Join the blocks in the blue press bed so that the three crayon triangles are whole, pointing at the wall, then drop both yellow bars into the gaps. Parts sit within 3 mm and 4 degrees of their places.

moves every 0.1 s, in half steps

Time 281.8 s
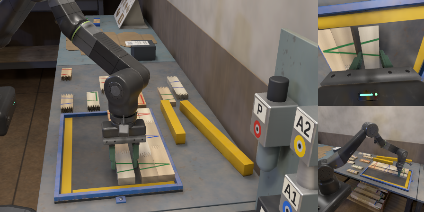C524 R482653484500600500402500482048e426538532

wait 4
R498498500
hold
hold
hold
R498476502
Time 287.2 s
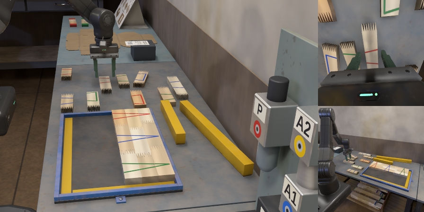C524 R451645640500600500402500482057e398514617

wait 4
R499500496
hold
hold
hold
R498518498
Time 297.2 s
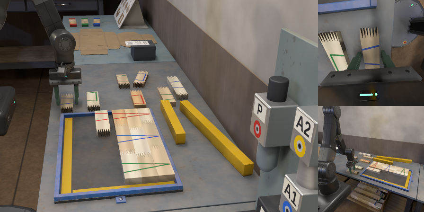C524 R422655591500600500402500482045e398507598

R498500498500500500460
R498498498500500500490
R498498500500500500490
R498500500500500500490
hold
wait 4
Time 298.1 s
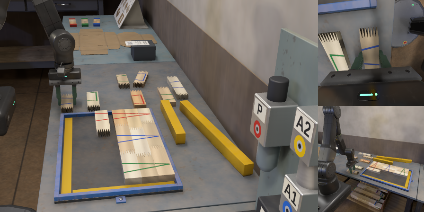C524 R422655591500600500402500482042e398507598

R498478500
R500454498
R501428492
R508414479
R528434446
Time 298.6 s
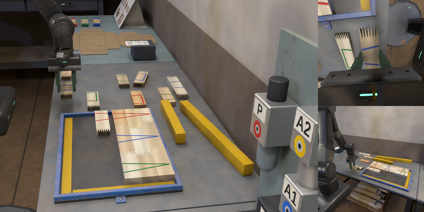C524 R423639588501600500402501482042e384499590

R548466413
R559490395
R560498389
R559500389
R559502389
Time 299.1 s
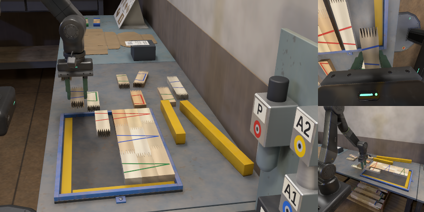C524 R439637560500600501402500482042e390500576

R560502389
R560502389
R558500391
R558502391
R558502391
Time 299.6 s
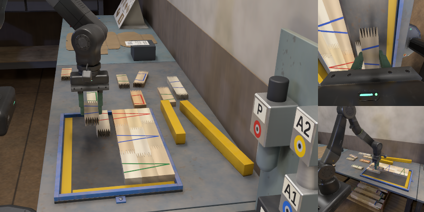C524 R455637531500600501402500482042e402507562

R558502392
R552510402
R543522416
R528534448
R512536478
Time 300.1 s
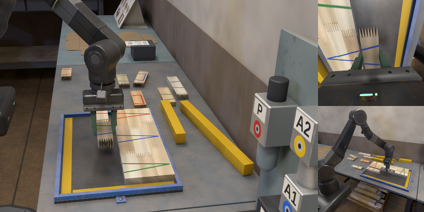C524 R466643510500600501402500482042e413517548

R503522496
hold
hold
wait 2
R497498504
R495496503
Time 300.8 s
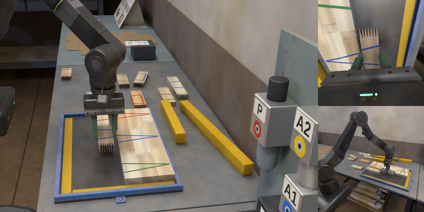C524 R467645509500600500402500482042e415519547

hold
R498498502
hold
hold
R498516502
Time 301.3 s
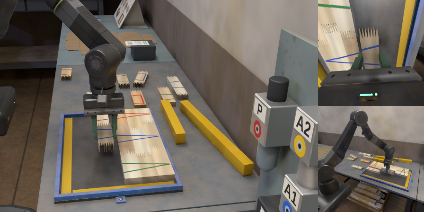C524 R467645510500600500402500482042e415519547

R497534504
R497540508
R496532511
R494518521
R493506527
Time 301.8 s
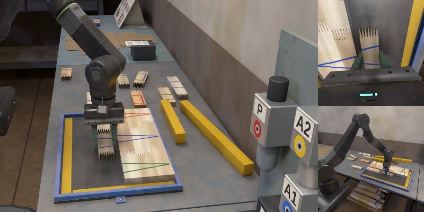C524 R466653512500600500402500482042e419523547

R493500529
R493500525500500500510
R495500517500500500506
hold
hold
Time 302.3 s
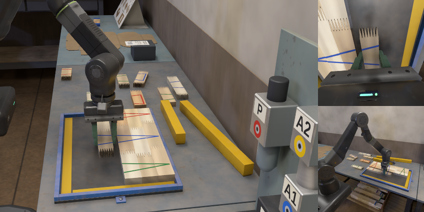C524 R465653516500600500402500482042e418522549

hold
hold
hold
hold
hold
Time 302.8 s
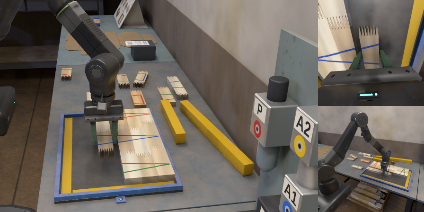C524 R465653517500600500402500482048e418522550

R498476502
R500454502500500500504
R504428513
R511418528
R530436562
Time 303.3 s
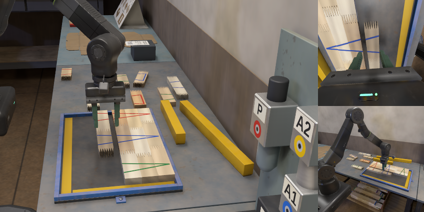C524 R467638521500600500402500482052e412515554

R544468595
R553490613
R555496613
R553500613
R553500613
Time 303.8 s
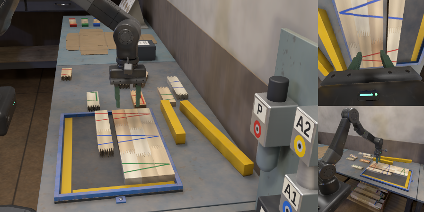C524 R482636551500600500402500482052e415515569

R553498613
R553498611
R553498611
R553500611
R553498611
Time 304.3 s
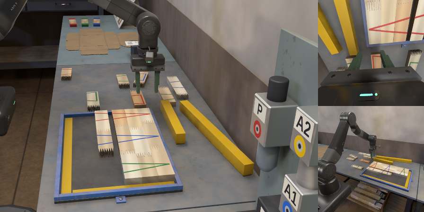C524 R495636578500600500402500482052e422522584

R553498611
R553498611
R554502609
R548516598
R538530582
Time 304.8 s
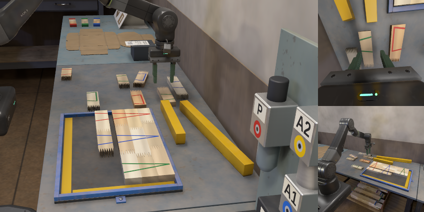C524 R511639609499600500402499482052e429534599

R522538549
R509538518
R500524502
hold
hold
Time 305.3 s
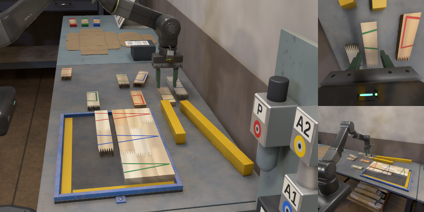C524 R513645614500600500402500482052e433540603

hold
hold
hold
R499498496
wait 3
R499522496
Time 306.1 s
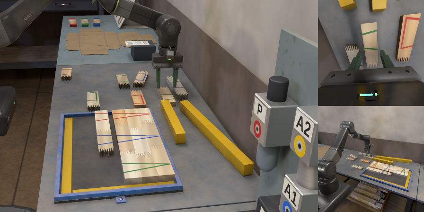C524 R513645613500600500402500482052e433540603

R499542494
R499548494
R498538498
R496522499
hold
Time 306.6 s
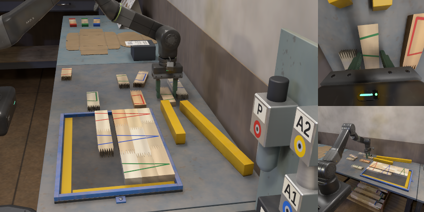C524 R513655612500600500402500482052e436545604

hold
R500498498500500500460
R500498498500500500460
R498498500500500500460
hold
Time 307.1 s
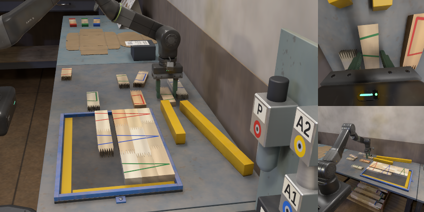C524 R513655612500600500402500482052e436545604

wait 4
R498500498500500500460
R498500498500500500490
R498498500500500500490
R498498500500500500490
hold
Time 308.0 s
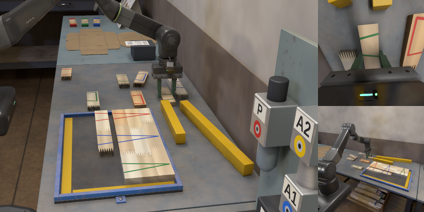C524 R513655612500600500402500482042e436545604

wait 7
R498478500
R498452498
R496422489
R489410472
R478432431
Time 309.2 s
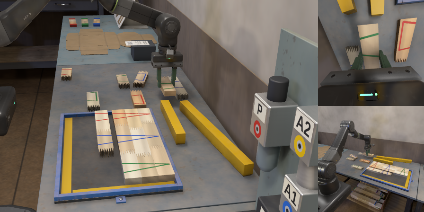C524 R512641610500600500402500482042e431537601

R468468395
R463492378
R461498375
R459498375
R459498375
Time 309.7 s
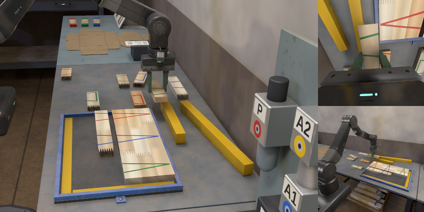C524 R503637579500600501402500482042e426526585

R461498375
R461498377
R461498377
R461498377
R461498377
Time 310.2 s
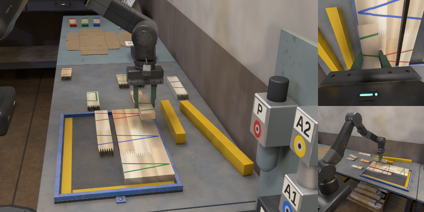C524 R493637545500600501402500482042e423522567

R461500377
R461498377
R461498377
R461498377
R461498377
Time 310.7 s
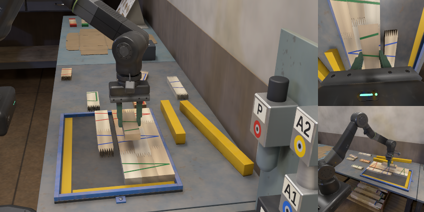C524 R483637512500600501402500482042e419523550

R461498379
R460498381
R463508388
R469520403
R480530440
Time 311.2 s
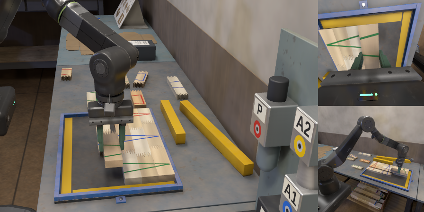C524 R474639481500600501402500482042e417528532

R490534474
R495522495
hold
R498498502
hold
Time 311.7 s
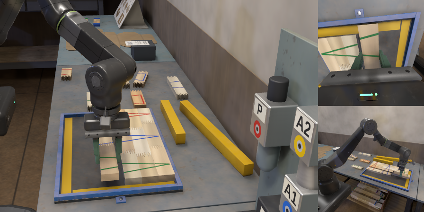C524 R472645477500600500402500482042e419531529

hold
hold
R499496504
R499496506
hold
R498498502
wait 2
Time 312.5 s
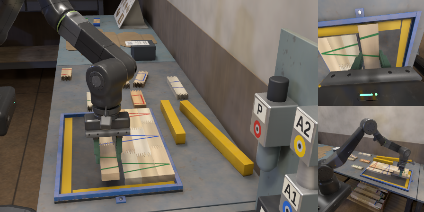C524 R473645477500600500402500482042e419531530

R498516502
R497534504
R497540508
R496534511
R493518519
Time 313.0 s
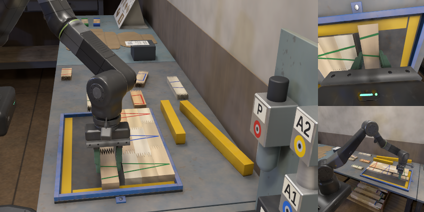C524 R472653479500600500402500482042e421535529

R493504527
R493500529
R493500525500500500510
R495500515500500500506
hold
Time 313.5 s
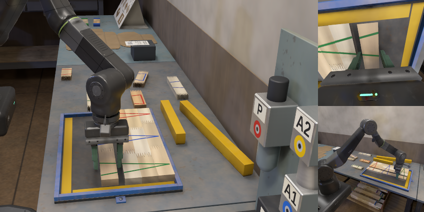C524 R471653484500600500402500482051e421533532

hold
hold
hold
R498476502
R495458507
R476458532
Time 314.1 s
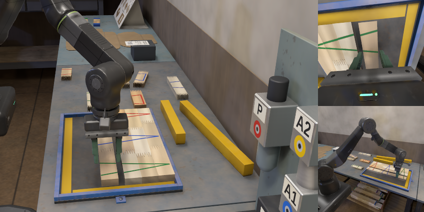C524 R471649485500600500402500482048e419530533

R455472561
R439484581
R433492590
R431498591
R436504586
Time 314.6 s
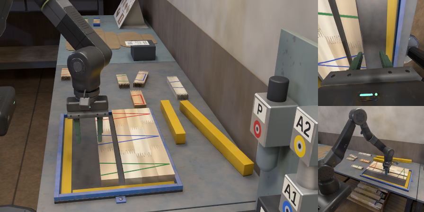C524 R454646507500600500402500482048e410516545

R455524559
R478542531
R504536513
R521516508
R527502507
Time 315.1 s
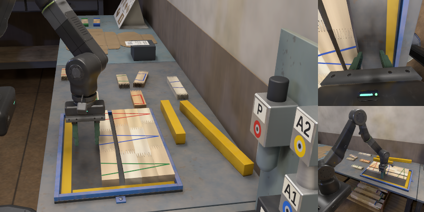C524 R452653514500600500402500482048e412517548

R523500506
R513500504
R504498503
hold
hold
R494496501
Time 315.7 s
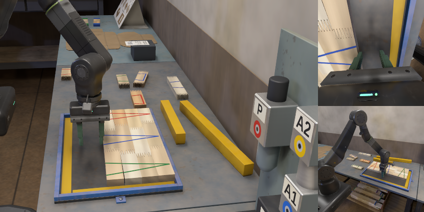C524 R455653514499600500402499482048e414518548

R488490500
R488474500
R491456503500500498509
R491432517
R487422536
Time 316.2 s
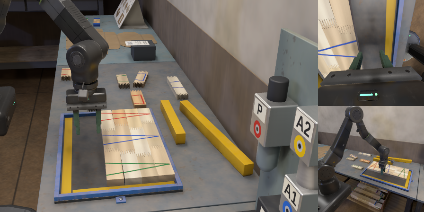C524 R453642516501600500402501482052e407513551

R477442573
R465474604
R460492619
R460498619
R460500619
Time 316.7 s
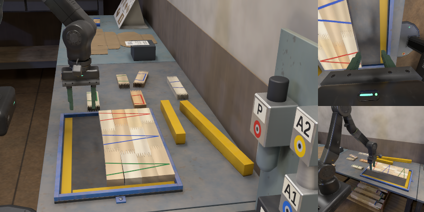C524 R444636544500600500402500482057e396503566

R460500621
R462500621
R462498619
R460498619
R460500621
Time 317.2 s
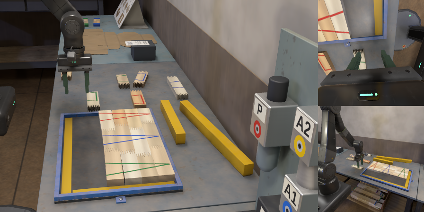C524 R434636576501600499402500482057e387499581

R462500621
R462500619
R462500619
R462500621
R464500622
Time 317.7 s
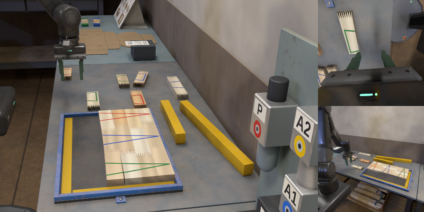C524 R424636608501600499402500482057e379498595

R464500622
R462500621
R462500619
R462500619
R464498622
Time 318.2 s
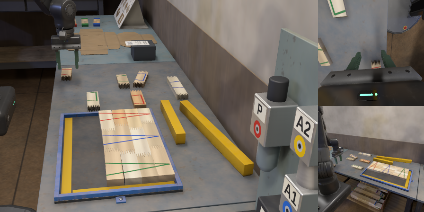C524 R413636640501600499402501482057e373500609

R464500622
R464502620502502500500
R467516606
R472532586
R485540552
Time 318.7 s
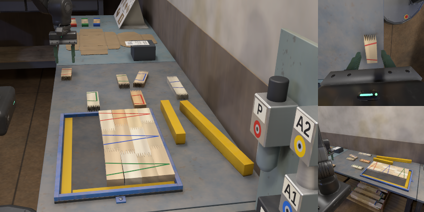C524 R405640666501600499402501483057e369506625

R494538521
R499524504
hold
hold
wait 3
R503500496
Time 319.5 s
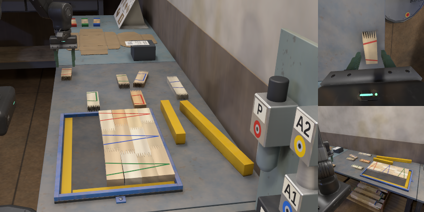C524 R405645669500600500402500483057e370510630

hold
R501500496
hold
hold
R498520498
R500540498
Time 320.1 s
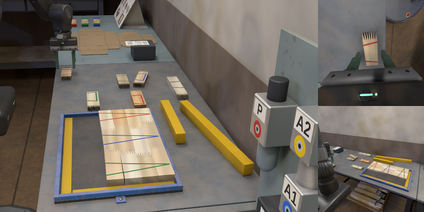C524 R405648669500600500402500483057e371511631

R500544498
R500536498500500500460
R498522498500500500460
R498508498500500500460
hold
